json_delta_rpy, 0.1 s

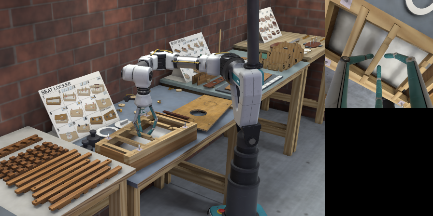R 510 -54 92, 1 1 -100, -70 -72 -2, 39, tips 0 -26 200, 23 13 200, -22 13 199. Base. Camera 700 1793 971, -14 -92 -37, -99 15 1

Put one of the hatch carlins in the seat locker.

{"arm": {"position": {"x": -8.4, "y": -12.1, "z": 12.2}, "grip": 0.23, "middle": {"middle_x": -1.0, "middle_y": 0.5, "middle_z": 0.0}}}
